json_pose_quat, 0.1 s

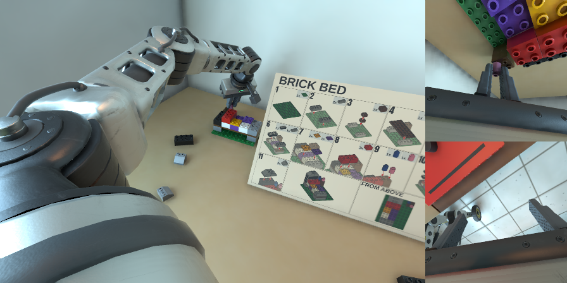R 378 -530 184, 0 0 -100, 0 -100 0, 110. L 548 588 69, 12 41 -90, -96 29 0, 14. Base. Head 54 40. Camera 89 69 469, 44 62 -65, 81 -58 0
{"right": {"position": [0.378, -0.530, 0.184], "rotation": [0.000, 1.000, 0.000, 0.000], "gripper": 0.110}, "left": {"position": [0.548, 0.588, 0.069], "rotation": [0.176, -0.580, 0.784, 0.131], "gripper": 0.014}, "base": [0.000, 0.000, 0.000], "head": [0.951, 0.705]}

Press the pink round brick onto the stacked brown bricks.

{"left": {"position": [0.548, 0.588, 0.066], "rotation": [0.175, -0.580, 0.785, 0.131], "gripper": 0.000}}
